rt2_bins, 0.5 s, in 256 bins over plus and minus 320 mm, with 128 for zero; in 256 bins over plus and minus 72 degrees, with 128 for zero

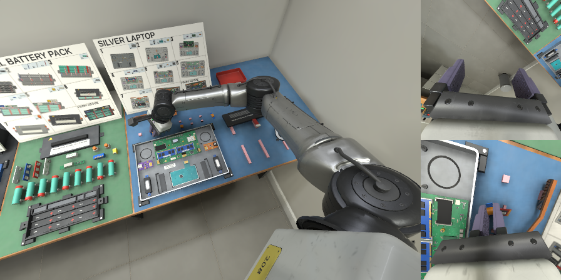R 614 -155 25, 26 37 -89, 96 -16 22, 12. L 511 403 334, 0 0 -100, 0 -100 0, 94. Base. Head -48 62. Camera 203 -48 612, 31 -35 -88, -74 -67 0

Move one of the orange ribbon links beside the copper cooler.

0 125 115 146 120 132 135 229 128 128 128 128 128 128 0 128 128 128 128 128
